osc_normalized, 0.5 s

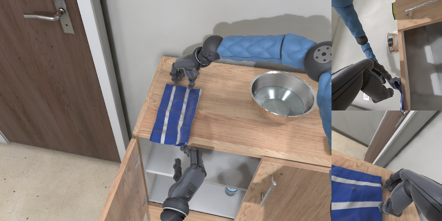R 679 -557 822, -2 -4 -100, 98 -18 -1, 40, tips 17 19 123, 26 75 125, 6 75 124, -15 76 121. L 524 -277 829, 69 -68 -25, 49 70 -51, 21, tips 17 -28 123, 25 -65 124, 6 -66 124, -14 -66 121. Camera 339 95 1513, 36 -55 -75, -85 -52 -2

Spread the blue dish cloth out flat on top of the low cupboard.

[-0.024, 0.048, -0.041, -0.006, -0.056, -0.002, 0.13, 0.000, 0.000, 0.000, 0.000, 0.000, 0.000, 0.000, 0.000, 0.000, 0.000, 0.000, 0.000, 0.000, 0.000, 0.000, 0.000, 0.000, 0.000, 0.55, 0.000, 0.000, 0.000, 0.000, 0.000, 0.000, 0.000, 0.000, 0.000, 0.000, 0.000, 0.000]
